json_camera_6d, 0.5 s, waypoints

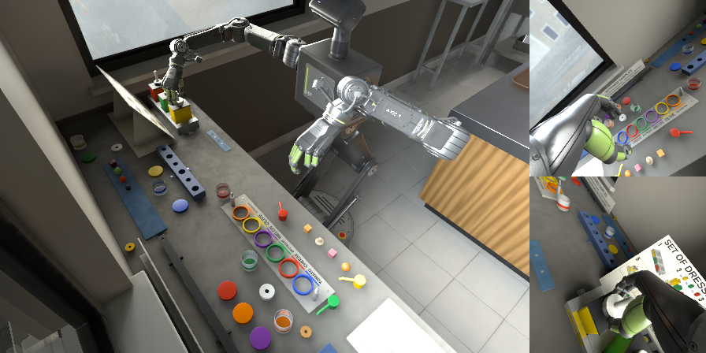R -390 -345 1442, -1 67 74, -35 69 -63, 39, tips 14 19 124, 24 73 125, 6 73 126, -9 40 58, -21 40 53. L 116 -38 878, 1 68 73, 83 -41 37, 58, tips 15 -11 124, 24 -83 125, 7 -83 125, -10 -40 66, -22 -39 60. Base. Camera 962, 1 -68 -73
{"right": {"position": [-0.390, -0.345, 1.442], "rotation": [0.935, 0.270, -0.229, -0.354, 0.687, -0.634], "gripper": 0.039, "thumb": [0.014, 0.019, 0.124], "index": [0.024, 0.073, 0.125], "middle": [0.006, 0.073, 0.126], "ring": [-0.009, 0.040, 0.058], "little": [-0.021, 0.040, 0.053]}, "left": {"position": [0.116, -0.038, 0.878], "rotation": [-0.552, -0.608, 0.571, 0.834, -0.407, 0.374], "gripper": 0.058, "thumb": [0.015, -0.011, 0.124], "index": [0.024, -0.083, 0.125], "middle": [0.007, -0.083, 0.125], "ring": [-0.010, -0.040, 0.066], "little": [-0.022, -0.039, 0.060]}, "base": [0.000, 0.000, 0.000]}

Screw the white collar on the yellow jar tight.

{"right": {"position": [-0.390, -0.343, 1.441], "rotation": [0.428, 0.674, -0.602, -0.904, 0.310, -0.294], "gripper": 0.024, "thumb": [0.016, 0.045, 0.117], "index": [0.022, 0.059, 0.122], "middle": [0.005, 0.060, 0.121], "ring": [-0.010, 0.043, 0.056], "little": [-0.021, 0.041, 0.051]}, "left": {"position": [0.116, -0.038, 0.878], "rotation": [-0.553, -0.609, 0.569, 0.833, -0.407, 0.374], "gripper": 0.058, "thumb": [0.015, -0.011, 0.124], "index": [0.024, -0.083, 0.125], "middle": [0.007, -0.082, 0.125], "ring": [-0.010, -0.040, 0.066], "little": [-0.021, -0.039, 0.060]}, "base": [0.000, 0.000, 0.000]}
